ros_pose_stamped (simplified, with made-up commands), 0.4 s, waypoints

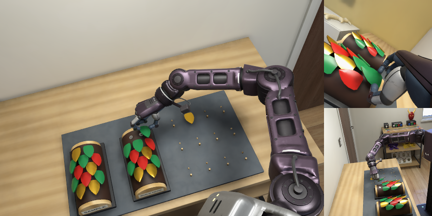R 521 -117 109, -6 36 -93, 41 86 31, 16, tips 14 19 91, 15 58 92, 5 37 54, -9 35 49, -18 34 44. Base. Camera 70 112 961, 46 -32 -83, -66 -75 -8
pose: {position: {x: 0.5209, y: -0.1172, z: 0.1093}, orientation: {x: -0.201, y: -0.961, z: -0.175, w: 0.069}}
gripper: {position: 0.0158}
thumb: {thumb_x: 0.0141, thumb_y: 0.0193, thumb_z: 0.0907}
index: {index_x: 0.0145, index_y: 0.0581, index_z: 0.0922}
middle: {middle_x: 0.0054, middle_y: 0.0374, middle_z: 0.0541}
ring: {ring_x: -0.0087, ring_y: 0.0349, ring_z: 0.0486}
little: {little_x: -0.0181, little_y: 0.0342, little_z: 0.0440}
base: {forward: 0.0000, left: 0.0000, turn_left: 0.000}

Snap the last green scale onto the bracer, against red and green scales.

pose: {position: {x: 0.5239, y: -0.1085, z: 0.1019}, orientation: {x: -0.201, y: -0.961, z: -0.179, w: 0.068}}
gripper: {position: 0.0010}
thumb: {thumb_x: 0.0133, thumb_y: 0.0219, thumb_z: 0.0891}
index: {index_x: 0.0152, index_y: 0.0536, index_z: 0.0900}
middle: {middle_x: 0.0054, middle_y: 0.0369, middle_z: 0.0544}
ring: {ring_x: -0.0089, ring_y: 0.0350, ring_z: 0.0484}
little: {little_x: -0.0177, little_y: 0.0343, little_z: 0.0439}
